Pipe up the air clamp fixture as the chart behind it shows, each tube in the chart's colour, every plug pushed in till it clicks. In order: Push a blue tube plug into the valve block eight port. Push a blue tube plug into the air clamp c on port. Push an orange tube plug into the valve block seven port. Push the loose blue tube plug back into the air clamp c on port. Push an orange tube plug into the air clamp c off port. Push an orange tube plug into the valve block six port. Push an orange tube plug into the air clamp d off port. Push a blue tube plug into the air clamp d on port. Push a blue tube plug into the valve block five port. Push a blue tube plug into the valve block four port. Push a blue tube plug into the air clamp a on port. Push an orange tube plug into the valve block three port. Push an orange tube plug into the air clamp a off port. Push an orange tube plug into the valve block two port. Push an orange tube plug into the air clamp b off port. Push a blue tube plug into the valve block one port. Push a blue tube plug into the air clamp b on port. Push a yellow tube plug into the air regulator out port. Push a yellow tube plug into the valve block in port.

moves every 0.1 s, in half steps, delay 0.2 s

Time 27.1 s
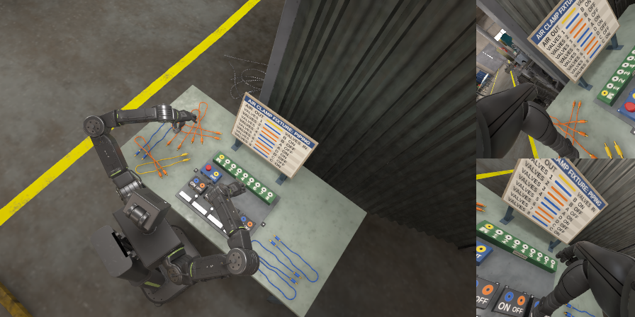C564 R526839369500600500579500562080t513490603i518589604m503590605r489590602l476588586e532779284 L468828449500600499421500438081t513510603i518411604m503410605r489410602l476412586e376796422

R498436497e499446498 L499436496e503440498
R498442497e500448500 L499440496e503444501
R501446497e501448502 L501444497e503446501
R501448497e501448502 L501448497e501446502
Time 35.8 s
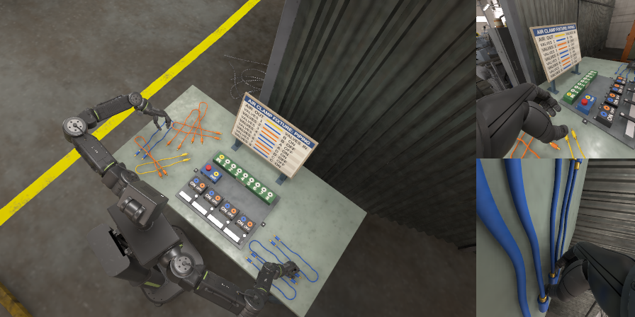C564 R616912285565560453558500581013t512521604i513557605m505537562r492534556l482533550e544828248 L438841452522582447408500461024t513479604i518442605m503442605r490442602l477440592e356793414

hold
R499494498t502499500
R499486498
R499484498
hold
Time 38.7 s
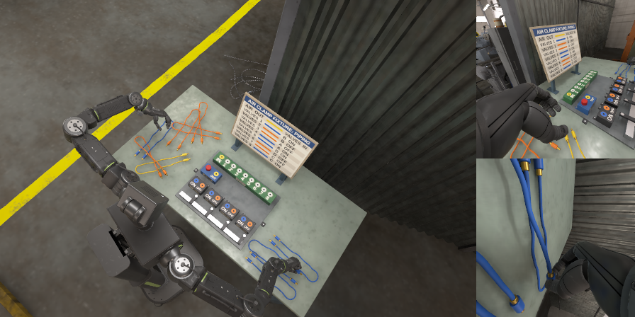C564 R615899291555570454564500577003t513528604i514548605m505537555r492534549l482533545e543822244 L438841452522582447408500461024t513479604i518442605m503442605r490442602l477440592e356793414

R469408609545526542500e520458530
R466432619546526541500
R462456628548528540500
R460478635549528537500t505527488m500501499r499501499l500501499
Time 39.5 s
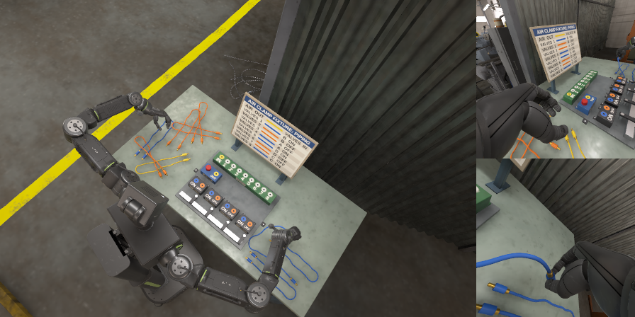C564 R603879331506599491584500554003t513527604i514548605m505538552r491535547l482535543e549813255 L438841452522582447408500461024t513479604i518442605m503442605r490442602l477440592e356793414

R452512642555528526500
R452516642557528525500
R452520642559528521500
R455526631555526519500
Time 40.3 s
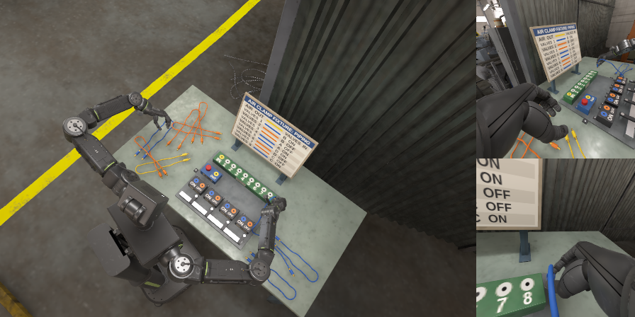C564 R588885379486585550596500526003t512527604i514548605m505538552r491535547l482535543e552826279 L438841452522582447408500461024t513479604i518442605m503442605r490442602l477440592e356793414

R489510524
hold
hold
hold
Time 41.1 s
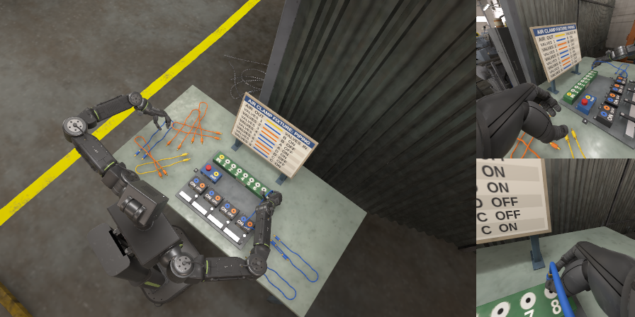C564 R585888387487577562598499521003t512527604i514548605m505538552r491535547l482535543e550834284 L438841452522582447408500461024t513479604i518442605m503442605r490442602l477440592e356793414

R501498494
hold
hold
hold
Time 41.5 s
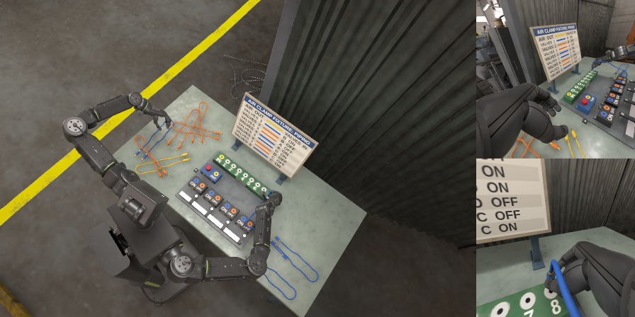C564 R585888387487578562598499521003t514528604i514548605m505538552r491536547l482535543e550834284 L438841452522582447408500461024t513479604i518442605m503442605r490442602l477440592e356793414

hold
hold
hold
hold
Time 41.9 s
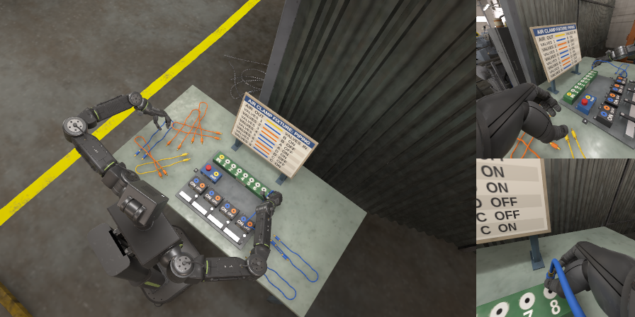C564 R585888387487578562598499521003t515528604i514549605m505538552r491536547l482535543e550834284 L438841452522582447408500461024t513479604i518442605m503442605r490442602l477440592e356793414

hold
hold
hold
hold
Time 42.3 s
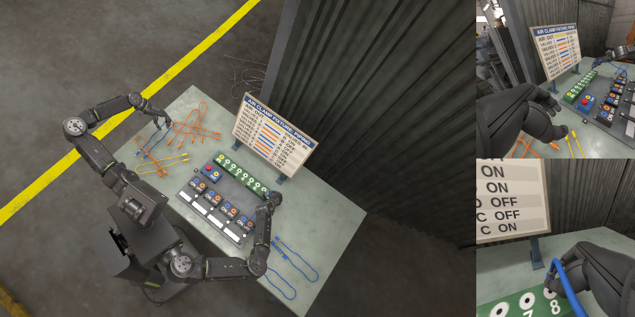C564 R585888387487578562598499521003t515528604i514549605m505538552r491536547l482535543e550834284 L438841452522582447408500461024t513479604i518442605m503442605r490442602l477440592e356793414

Rt502527488
hold
hold
hold
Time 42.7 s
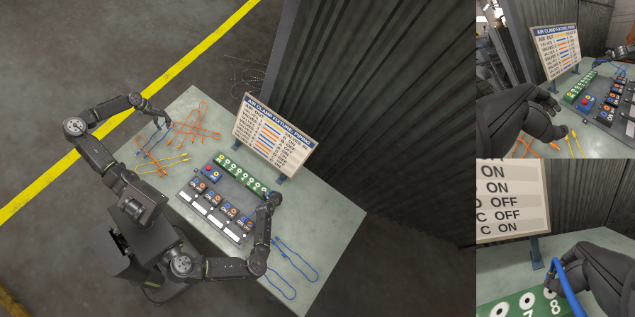C564 R585888387487578562598499521003t515528604i514549605m505538552r491536547l482535543e550834284 L438841452522582447408500461024t513479604i518442605m503442605r490442602l477440592e356793414

hold
hold
hold
R498508494
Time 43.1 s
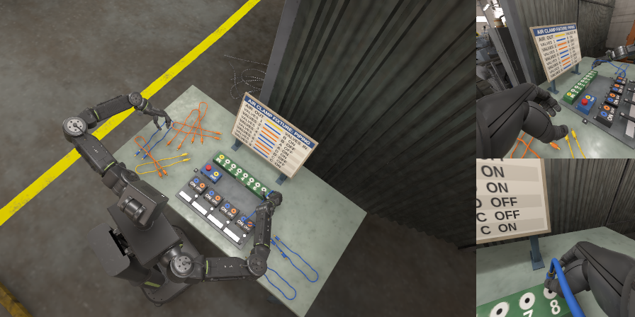C564 R585888387487578562598499521003t514528604i514548605m505538552r491536547l482535543e550834284 L438841452522582447408500461024t513479604i518442605m503442605r490442602l477440592e356793414

R497514492
R497516492
R498512494
R499508496
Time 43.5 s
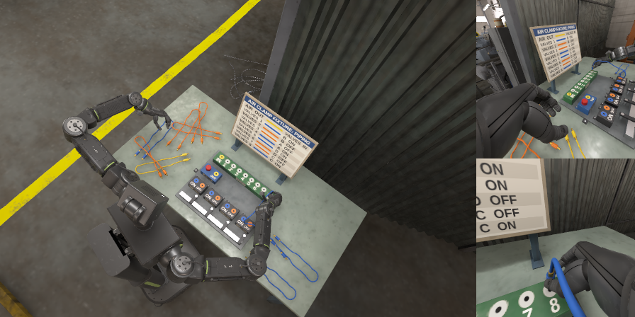C564 R585890387487577562598499521003t514528604i514548605m505538552r491536547l482535543e549835284 L438841452522582447408500461024t513479604i518442605m503442605r490442602l477440592e356793414

R499506498
R499506498
R499506498
hold
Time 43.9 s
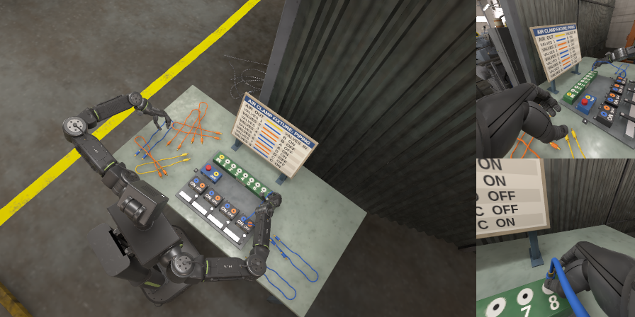C564 R585891386487578562598499521003t514528604i514548605m505538552r491536547l482535543e549836284 L438841452522582447408500461024t513479604i518442605m503442605r490442602l477440592e356793414

R499502496
hold
hold
hold
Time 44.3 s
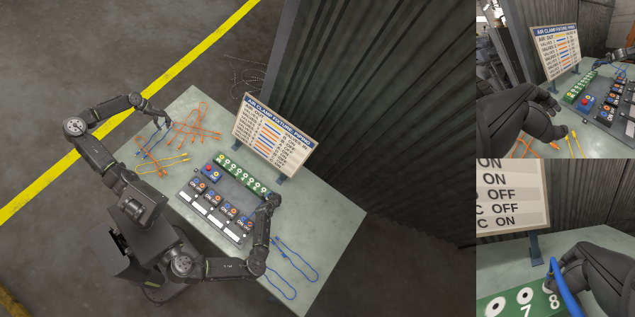C564 R585892386487577562598499521003t514528604i514548605m505538552r491536547l482535543e549836284 L438841452522582447408500461024t513479604i518442605m503442605r490442602l477440592e356793414

R498500504488500501500
R496500508477500498500
R496504508
R495512503487500499500t502527487
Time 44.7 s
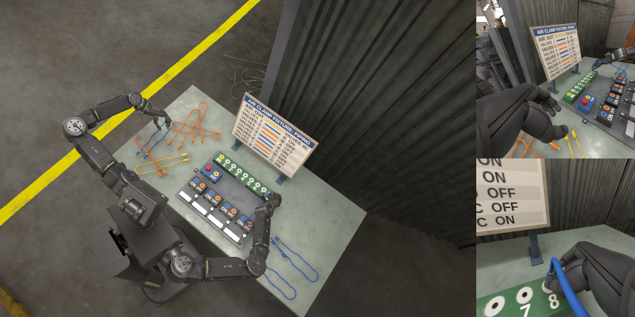C564 R585892386487579560598500521003t514528604i514548605m505538552r491536547l482535543e549836285 L438841452522582447408500461024t513479604i518442605m503442605r490442602l477440592e356793414

R496518498
R497522495
R498522497
R498524497
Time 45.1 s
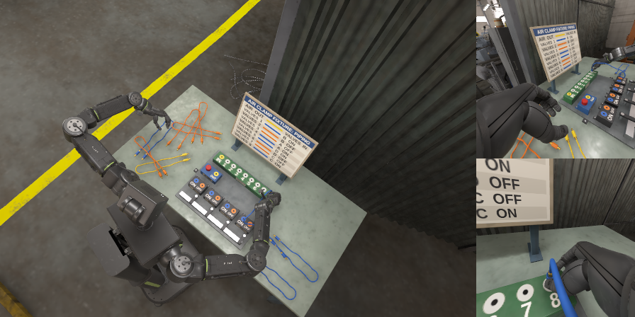C564 R585893387488584554598500521003t514528604i514549605m505538552r491536547l482535543e549834288 L438841452523582447408500461024t513479604i518442605m503442605r490442602l477440592e356793414

R497524499
hold
hold
Rt501525488
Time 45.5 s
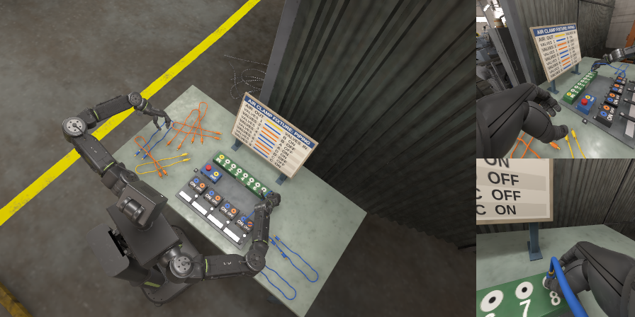C564 R585895387488583554598500521002t514529604i514549605m505538552r491536547l482535543e549836289 L438841452523582447408500461024t513479604i518442605m503442605r490442602l477440592e356793414

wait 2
R499502498e502492503
R499492498
R499490498
hold
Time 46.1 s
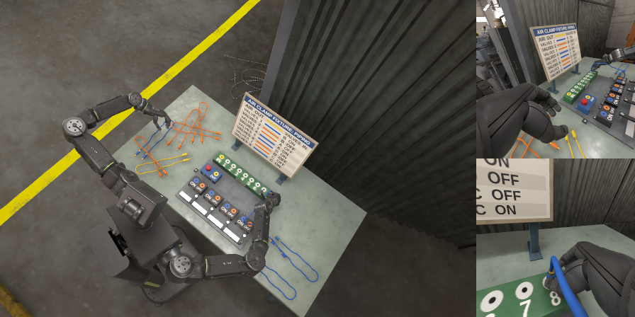C564 R585895387488584554598500521002t514529604i514549605m505538552r491536547l482535543e549835289 L438841452523582447408500461024t513479604i518442605m503442605r490442602l477440592e356793414

hold
hold
R498496497t501514496i502486495
Rt501500500i500499500
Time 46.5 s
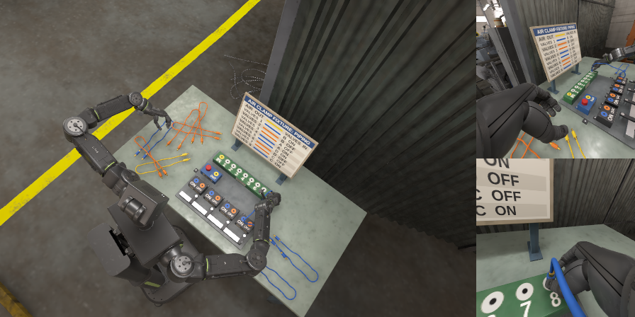C564 R585895387488584553598501521003t513528604i514549605m505538552r491536547l482535543e549834289 L438841452522582447408500461024t513479604i518442605m503442605r490442602l477440592e356793414

R500490493t500499500i500501500
R501482487t500499500i500501500
R503472479t500498499i500501499
R505458471t500498499i500502499
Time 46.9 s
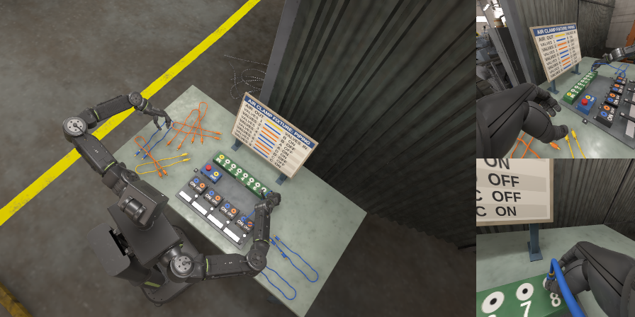C564 R585894387488584553598501521005t512527604i513551606m505538552r491536547l482535543e549834289 L438841452522582447408500461024t513479604i518442605m503442605r490442602l477440592e356793414

R510428453t501495500i500506500m500499504r500498502l500500502
R515406432497498499500t500495501m500500504r500498503l500499503
R521416405481490496500m500499504r500498504l500498505e511430423
R524448384463482491500m500498504r500499505e506430426
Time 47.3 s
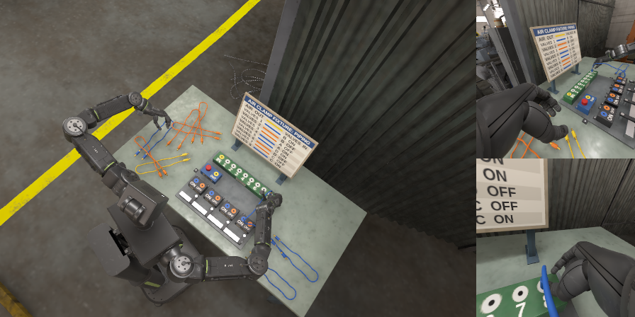C564 R585888383488584553598501521009t512524603i513554605m505538553r491536548l482535543e551831283 L438841452522582447408500461024t513479604i518442605m503442605r490442602l477440592e356793414

R526490373447476485500m500499504l500500502e502442441
R526522368437472481500m500500502r500501503l501500501
R526542368432472478500m500500502r500500502l501500501
R526550368433470475500m500500502
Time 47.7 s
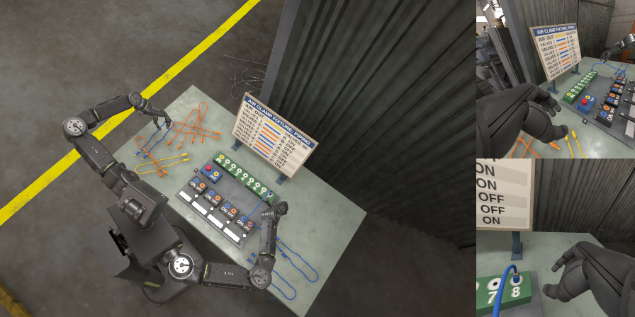C564 R589878366489592539596499528014t512520604i513558606m505536559r491533553l481533548e552820271 L438841452523582447408500461024t513479604i518442605m503442605r490442602l477440592e356793414

R524552366432470470500r500500501l500500501
R524554366433470468500m500500502l500500501
R523556368435470464500e490502463
R522558370437470463500e491504468
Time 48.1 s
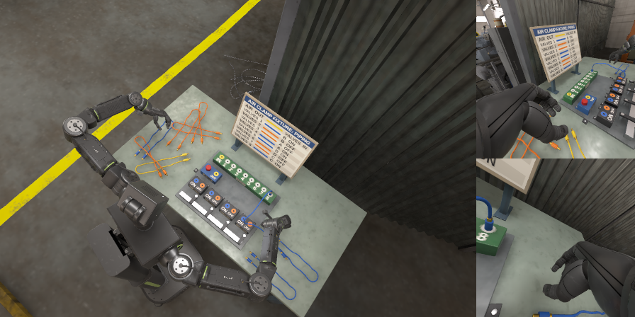C564 R594885344500600501590500543014t512520604i513558606m505536561r491534555l482533549e551817264 L438841452522582447408500461024t513479604i518442605m503442605r490442602l477440592e356793414

R518556382445474464500m500501500
R516550401455478468500
R511542423466482474500
R507534442474486479500
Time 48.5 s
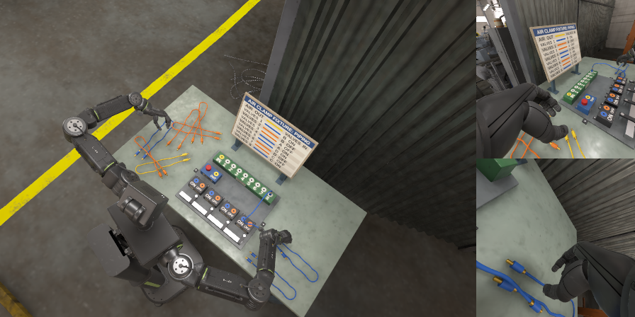C564 R599895321523592469581500558014t512520604i513558606m506536562r491534556l482533550e549818258 L438841452522582447408500461024t513479604i518442605m503442605r490442602l477440592e356793414

R503520465484492487500
hold
hold
hold
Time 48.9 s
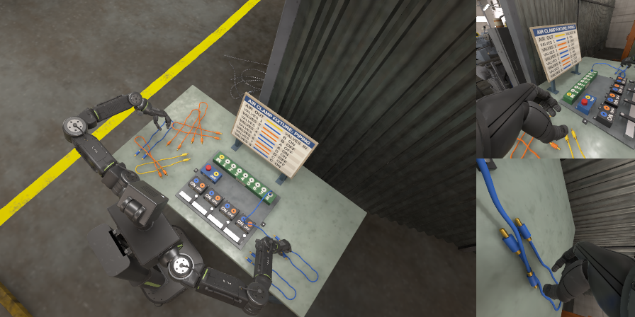C564 R601900310537582456576500565014t512520604i513558606m506537562r491534556l482533550e548821255 L438841452522582447408500461024t513479604i518442605m503442605r490442602l477440592e356793414

R499500498
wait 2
R501508497500502500500
R501518497500504500500
R501532497500506500500
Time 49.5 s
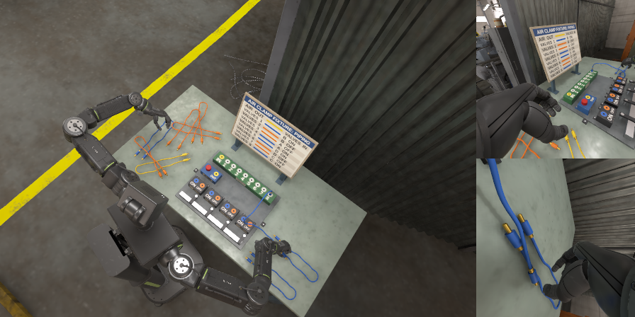C564 R601901310538581456576500565014t512520604i513558606m506537562r491534556l482533550e548821255 L438841452522582447408500461024t513479604i518442605m503442605r490442602l477440592e356793414

R501542497500506500500
R502542499
R498536497
R492522491
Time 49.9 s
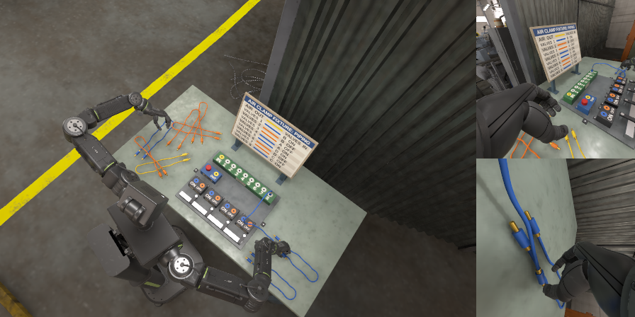C564 R601905309537581454577500563014t512520604i513558606m506537562r491534556l482533550e548823257 L438841452522582447408500461024t513479604i518442605m503442605r490442602l477440592e356793414

R484512487e500502500
R483504485
R487500487
R492500491i499500500
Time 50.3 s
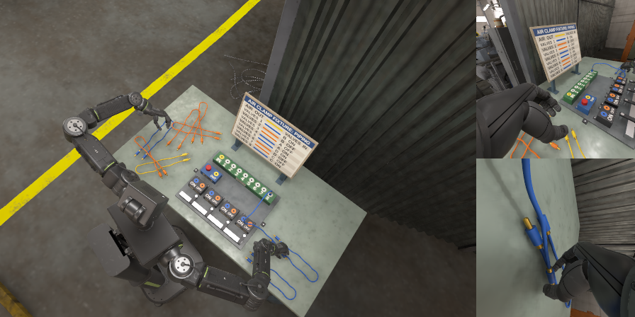C564 R600910308537581454578500563014t512520604i513558606m506537562r491534556l482533550e548825258 L438841452522582447408500461024t513479604i518442605m503442605r490442602l477440592e356793414

hold
hold
R499500498500502500500
hold
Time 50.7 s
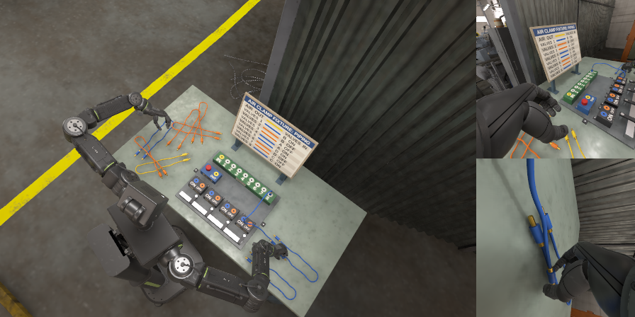C564 R599910307537581454578500563015t512520604i512558606m506537562r491534556l482533550e548825257 L438841452522582447408500461024t513479604i518442605m503442605r490442602l477440592e356793414

hold
hold
R500500500
R502502503t500503500i500496500
R503502505t500505500i500494500
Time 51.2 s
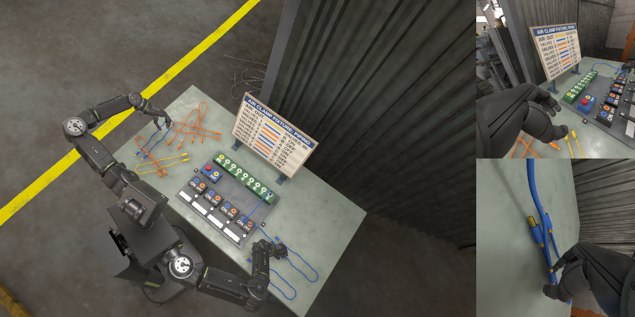C564 R599910307536581454578500562015t512520604i512558606m506537562r491534556l482533550e548825257 L438841452522582447408500461024t513479604i518442605m503442605r490442602l477440592e356793414

R506500506i501494500
R502500503t500504500i501493500
Rt500504500i501493500
R499496498t500504500i501493500
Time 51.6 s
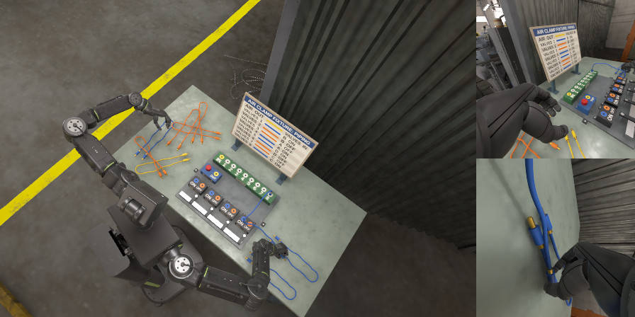C564 R599911308537581454578500562008t512524604i513554606m506537562r491534556l482533550e548825258 L438841452522582447408500461024t513479604i518442605m503442605r490442602l477440592e356793414

R499494498t500504499i501492498
Rt502516495i504480493m500500498r500500498l500500499
Rt503527489i506472486m500500497l501500498
Rt504530487i503470483r500500497
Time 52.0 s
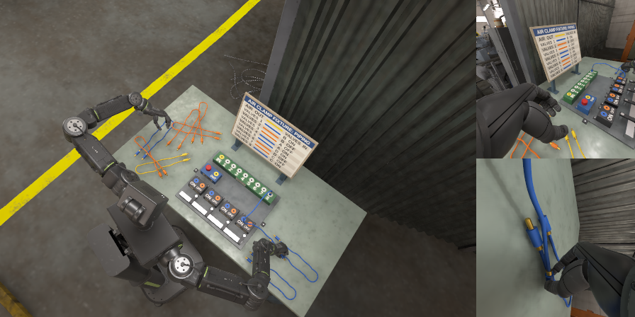C564 R599910309537581454578500562005t512526605i513550607m506537562r491534556l482533550e548825258 L438841452522582447408500461024t513479604i518442605m503442605r490442602l477440592e356793414

Rt506529487i499472484m500500497l501501498
Rr500500498l501500498
Rt510528488m500500497r500500498l500500498
Rt509523491i503477488r500500498l500500498
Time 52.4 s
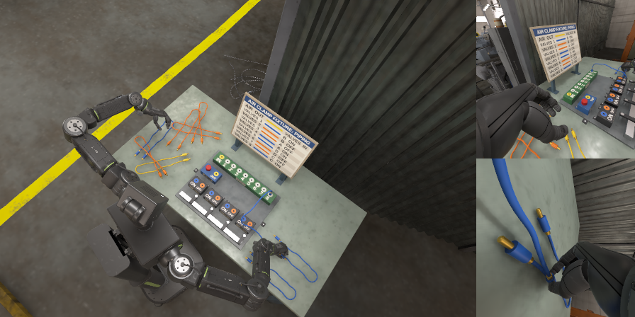C564 R599910308536581454578500562001t506528604i515546606m506537559r492534553l482533548e548825258 L438841452522582447408500461024t513479604i518442605m503442605r490442602l477440592e356793414

R499502498t509515496i502484494m500500497r500500498l500500498
R499504498t505508498i500491497m500500499r500500499l500500499
Rt501501500i500498500m500500501r500500501l500500501
Rt499500500i499500500
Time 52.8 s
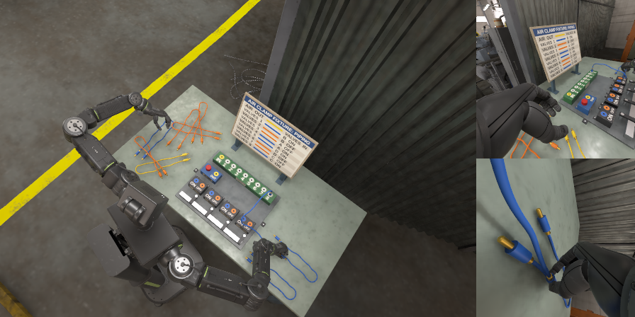C564 R599910308536581454578500562001t505528604i515547606m506537556r492534550l482533545e548825258 L438841452522582447408500461024t513479604i518442605m503442605r490442602l477440592e356793414

R501502497t499500499i500501499
Rt500500499i500502499
Rt500499499i500503499
Rt502495500i499509499m500500502r500500501l500500501
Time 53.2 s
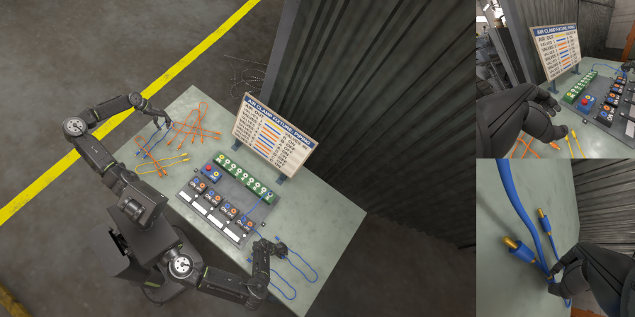C564 R599910309537581454578500562005t505525604i514548606m506537556r492534551l482533546e548825259 L438841452522582447408500461024t513479604i518442605m503442605r490442602l477440592e356793414

Rt505496501i498509500m500500504r500500502
Rt506498501m500500504r500500503l500500502
Rt505501500i499501500m500499503r500500502
Rt503502500m500500502r500500502
